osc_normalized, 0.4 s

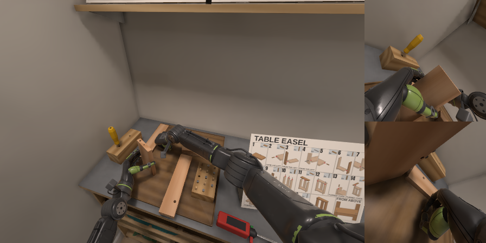R 667 -48 15, 22 -18 -96, 65 76 1, 0, tips 17 36 106, 19 54 108, 6 45 63, -10 42 57, -22 42 52. L 557 46 105, 52 -86 0, -86 -52 -1, 86, tips 15 3 125, 21 -98 126, 3 -97 126, -13 -97 122, -28 -96 106. Base. Head -13 38. Camera 108 -19 634, 77 -17 -61, -22 -98 0

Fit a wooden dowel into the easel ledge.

[0.002, 0.000, 0.079, 0.000, 0.000, 0.000, 1.00, 0.000, 0.000, 0.000, 0.000, 0.000, 0.000, 0.000, -0.003, 0.010, 0.000, -0.003, 0.007, 0.001, -0.001, 0.007, 0.000, 0.000, 0.000, 0.000, 0.000, 0.000, -0.48, 0.000, 0.000, 0.000, 0.000, 0.000, 0.000, 0.000, 0.000, 0.000, 0.000, 0.000, 0.000, 0.000, 0.000, 0.000, 0.000, 0.000, 0.000, 0.000, 0.000]
